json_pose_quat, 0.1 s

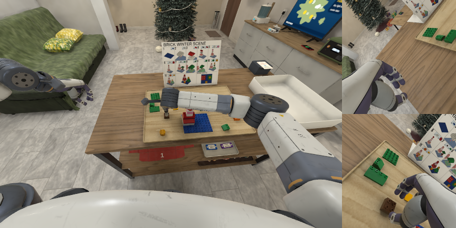R 545 70 864, 0 0 -100, 99 17 0, 38, tips 15 20 125, 24 74 125, 6 73 126, -10 40 66, -21 39 59. L 469 429 991, 0 0 -100, -99 17 0, 16, tips 15 -31 124, 24 -62 126, 6 -62 125, -10 -40 66, -22 -39 60. Base. Head 5 51. Camera 125 7 1364, 62 6 -78, 9 -100 0
{"right": {"position": [0.545, 0.070, 0.864], "rotation": [0.002, 0.646, 0.764, -0.001], "gripper": 0.038, "thumb": [0.015, 0.020, 0.125], "index": [0.024, 0.074, 0.125], "middle": [0.006, 0.073, 0.126], "ring": [-0.010, 0.040, 0.066], "little": [-0.021, 0.039, 0.059]}, "left": {"position": [0.469, 0.429, 0.991], "rotation": [0.000, -0.644, 0.765, -0.002], "gripper": 0.016, "thumb": [0.015, -0.031, 0.124], "index": [0.024, -0.062, 0.126], "middle": [0.006, -0.062, 0.125], "ring": [-0.010, -0.040, 0.066], "little": [-0.022, -0.039, 0.060]}, "base": [0.000, 0.000, 0.000], "head": [0.088, 0.896]}

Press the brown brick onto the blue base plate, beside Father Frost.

{"right": {"position": [0.546, 0.070, 0.864], "rotation": [0.002, 0.645, 0.764, -0.001]}, "left": {"thumb": [0.015, -0.032, 0.124], "middle": [0.006, -0.063, 0.126], "little": [-0.021, -0.039, 0.060]}}
